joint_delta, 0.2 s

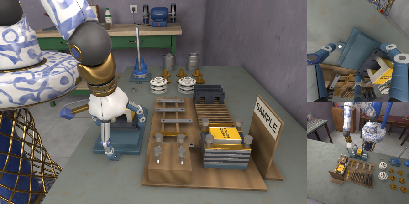R joints 52 45 22 116 -5 30 -120, 398 -159 41, 0 27 -96, 1 96 27, 120, tips 0 -68 147, 59 34 147, -59 34 147. Torso joints 575. Base. Camera 541 -579 355, -9 88 -47, 100 8 -3

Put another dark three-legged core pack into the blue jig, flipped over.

R503501500497499502498499t500500500i499500500m500500500 B500500500
